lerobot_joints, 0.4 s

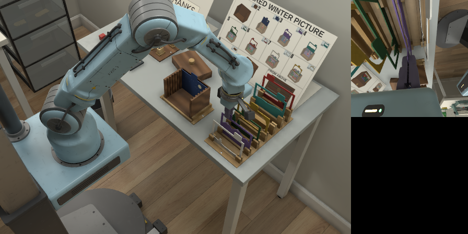R joints 47 36 19 108 -30 45 -119, 469 -268 124, 0 0 -100, -100 0 0, 1. Torso joints 510. Camera -168 -731 1040, 42 48 -77, 74 -67 -1
{"j1.pos": 47.3, "j2.pos": 36.3, "j3.pos": 19.4, "j4.pos": 108.3, "j5.pos": -30.1, "j6.pos": 44.8, "j7.pos": -118.7, "grip.pos": 1, "t1.pos": 509.8}

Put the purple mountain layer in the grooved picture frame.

{"j1.pos": 47.6, "j2.pos": 35.0, "j3.pos": 19.9, "j4.pos": 107.9, "j5.pos": -29.9, "j6.pos": 46.7, "j7.pos": -119.7, "grip.pos": 0, "t1.pos": 509.8}
